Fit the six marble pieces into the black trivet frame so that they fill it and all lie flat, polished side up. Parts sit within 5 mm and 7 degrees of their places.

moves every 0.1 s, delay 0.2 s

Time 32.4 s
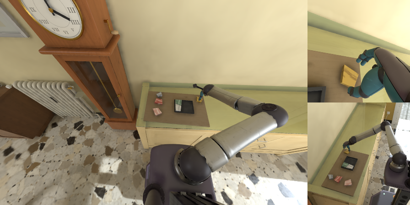C554 R611684399500600500554500584066t515506624i523587626m506587625r490540566l479539559e615589297

R500528498
R500526498e502519506
R500518499e502515504
R500513499e501511503
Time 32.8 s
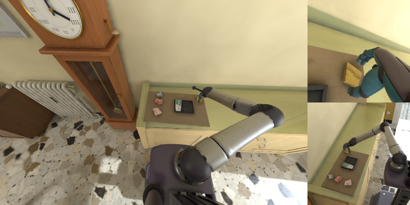C554 R611692398500600500553500585066t515506624i523587626m506587625r490540566l479539559e616594299

Re500505502
hold
hold
hold
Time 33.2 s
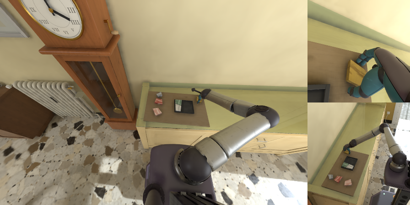C554 R612695398500600500553500585066t515506624i523587626m506587625r490540566l479539559e616597300

hold
hold
R500499499
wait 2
Rt500506500i500496500m500495500
hold
Rt500505500i500496500m500495500
Rt500504500i500496500m500495500
Rt500504500i500495500m500495500
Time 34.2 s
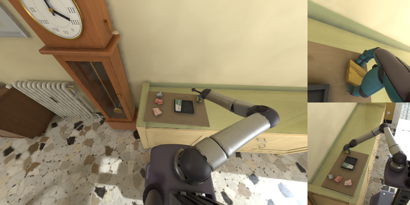C554 R612695398500600500553500585059t515510624i523584626m506583626r490540566l479539559e616597300

Rt500504500i500495500m500495500
Rt500504500i500495500m500495500
Rt500499500i500495500m500495500
Ri500495500m500499500
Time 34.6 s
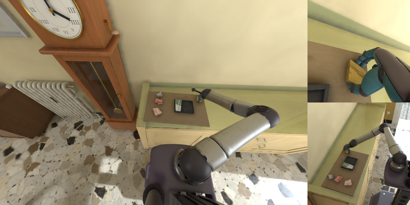C554 R612695398500600500553500585049t515514624i523579626m506578626r490540566l479539559e616597300

Rt500504500i500499500m500498499
Rt501512499i500498499m500497499r500501498l500500498
Rt501517498i500496499m500494498r500500497
Ri499494499m500493498r500500497l501500497
Rt501515498i499492499m500491498r500500497
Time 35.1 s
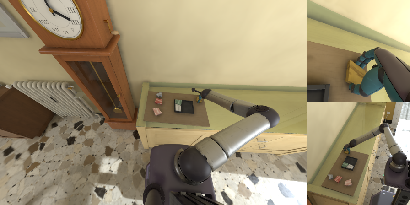C554 R612695398500600500553500585045t515515624i524576626m506575625r490540565l479539559e616597300

Rr500500497l501501498
Rr500500497l500500498
R499496499
R499491499r500501497l500500498
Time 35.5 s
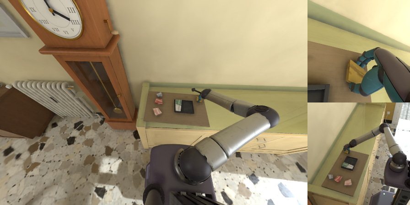C554 R612695398500600500553500585044t515516624i523575625m507574625r490540560l479540555e616597300

R498484497500501500500
R495478495500504500500r500501498l500501498
R491475490500510500500e497483497
R486475485500516499500r500501498l500501498e496482498
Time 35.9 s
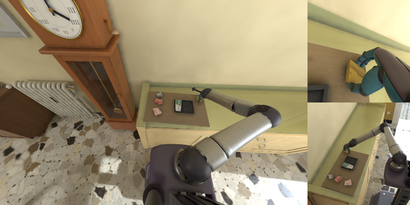C554 R611692398500600500553500585044t515516625i523575625m507574625r490541558l479540553e616595299

R480479480500521499500
R476485476500525500500
R473491473500528500500t500516497r499501499l500501500
R472495472500530500500
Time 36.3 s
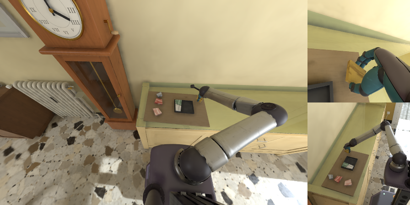C554 R607685393500600500568500573044t515516625i523575625m507574625r490542556l478541551e615589298

R471498471499530500500e488497518
R471499471499531500500e488501519
R471499471499531500500e488502519
R472499471499531499500e488504520
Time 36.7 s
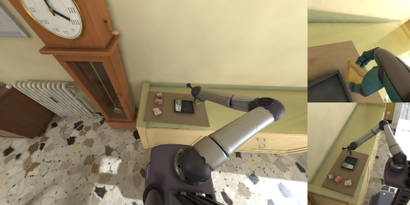C554 R597684383500600501591500542044t515516624i523575625m507574625r490543555l478542551e610585303

R473500473499529499500
R475502476500526500500
R480504480500521500500
R485505484500515500500
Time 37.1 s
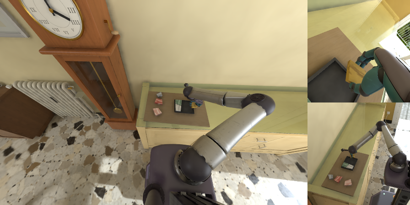C554 R589684375501600500599499512044t515516624i523575625m507574625r490543555l478542551e608586308

R491505490499509500500
R495503494499505500500
hold
hold
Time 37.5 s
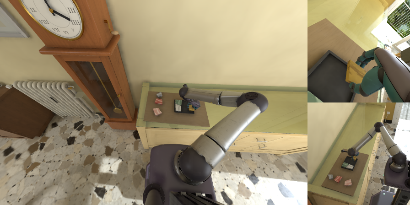C554 R584685370501600500600499495044t515516624i523575625m507574625r490543555l478542551e606588312

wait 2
R499502500500500501500
R499504500501500501500
R499506500
R499506499
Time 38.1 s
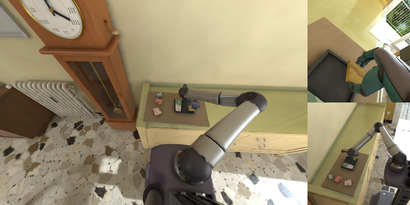C554 R584686370500600500600500494044t515516624i523575625m507574625r490543555l478542551e605589313

R499506499
R500506499
R500506500
R500506499
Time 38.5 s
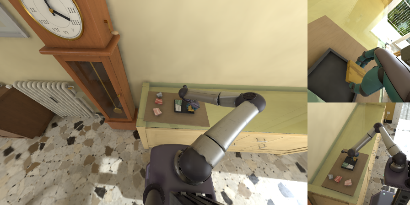C554 R583688370500600501600500493044t515516624i523575625m507574625r490543555l478542551e605591313

R500506499
R500505499t502515498i500493499m499492498
R501504498
R502502496
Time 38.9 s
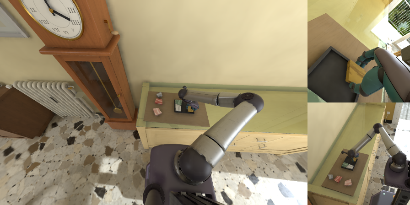C554 R583691370500600501600500494044t515516624i523575625m507574625r490543555l478542551e605592314

R503500495
hold
hold
hold
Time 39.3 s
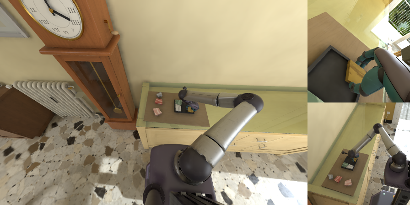C554 R584692370500600501600500494044t516516624i524575625m506574625r490543555l478542551e606592313

R500500499t500512498i499495499m500494498
R500501499t500504500i500498500m500498500
Rt500499500i500501500m500501500
R500500499t500497500i500504500m500504500
R500495499t500496500i500506500m500506500e503502497
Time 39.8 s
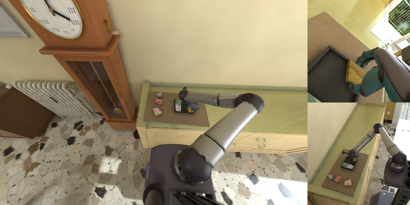C554 R584692370500600501600500494046t515514625i524575625m506574625r490543555l478542551e606592313

R499489499t500489500i500515500m500516500r500499504l501498503e502497496
R494482501500497501500t500491500i500512500l500499503
R487478503500493501500t500496500i500506500m500507500r500498506l500499504
R475479508500486500500
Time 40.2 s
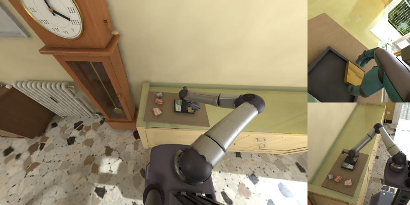C554 R584689370500600501600500494069t515504625i524588626m506588625r490542559l478541553e606591312

R464483512500481500500r500500502
R453490516500475500500r500500502l501498503
R446495518500471500500r500500502l501498503e481499520
R442498520500469500500r500499503l501499503e479502522
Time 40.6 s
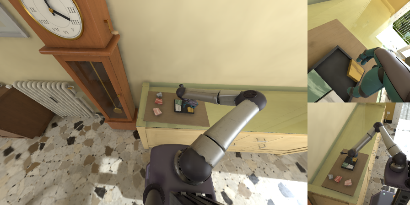C554 R576683373499600500600501510069t515505625i524589626m506589625r490541562l478540556e604587314

R440499520500468500500r500500502e479504522
R441499520500468500500r500500502e477503521
R441499520501468500500e477503520
R441499520501468500500e477504519
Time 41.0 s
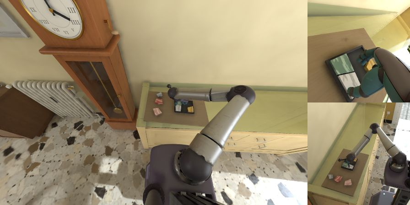C554 R554683381500600500587500549069t515505625i524589626m506589625r490540566l479539559e595587322

R441499520501469501500e478505518
R441499520500469501500e478506517
R442499520500469501500e478506516
R447500518501471500500e480506514
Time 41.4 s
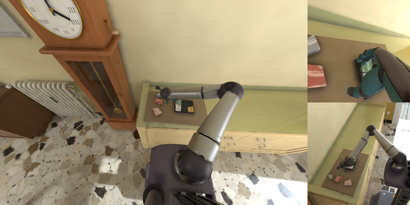C554 R534683388500600500564501577069t515505625i524589626m506589625r490540566l479539559e587588329

R454501515501475500500e482508513
R466503511501481500500e486507510
R477504508500487501500
R488504504500493501500
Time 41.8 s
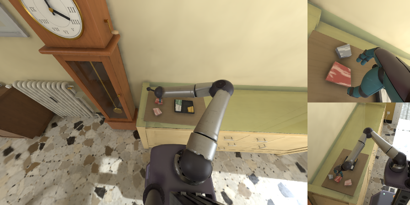C554 R518683394500600500537500593069t515505625i524589626m506589625r490540566l479539559e581591333

hold
R499500499
R500499499
hold
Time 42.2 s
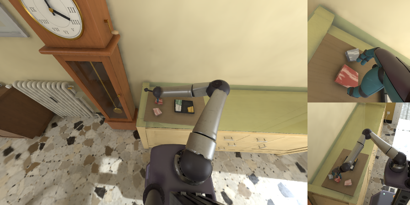C554 R514684395499600500531501595069t515505625i524589626m506589625r490540566l479539559e580592334

hold
hold
hold
R502499499
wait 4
R500510499
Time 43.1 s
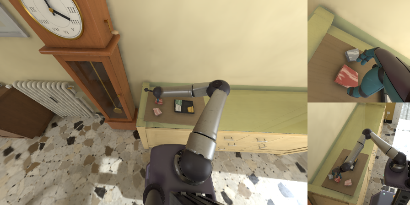C554 R515684395499600500531501595069t515505625i524589626m506589625r490540566l479539559e580591334

R500520499501499499500
R500527499
R500526499
R500519499e499515504
R501513498
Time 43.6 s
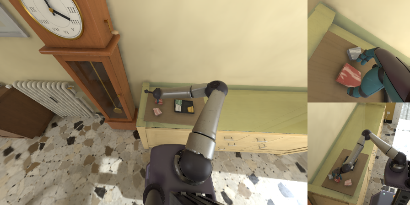C554 R514689395500600500531500595069t515505625i524589626m506589625r490540566l479539559e579594336

R501506498
hold
hold
R500500499
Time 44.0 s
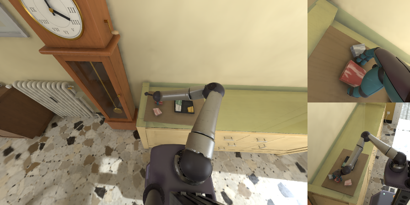C554 R515695395500600500531499595069t515505625i524589626m506589625r490540566l479539559e578599337

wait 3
Rt500504500i500496500m500495500
hold
Ri500496500m500495500
Rt500504500i500496500m500495500
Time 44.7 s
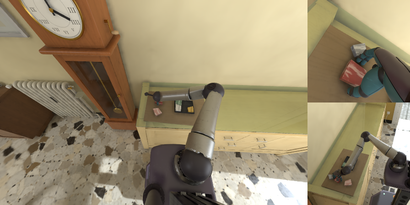C554 R514695395500600500531499595065t515506625i524587626m506586625r490540566l479539559e578599337

Ri500495500m500495500
Rt500504500i500495500m500495500
Rt500504500i500495500m500495500
Rt499504500i500495500m500495500
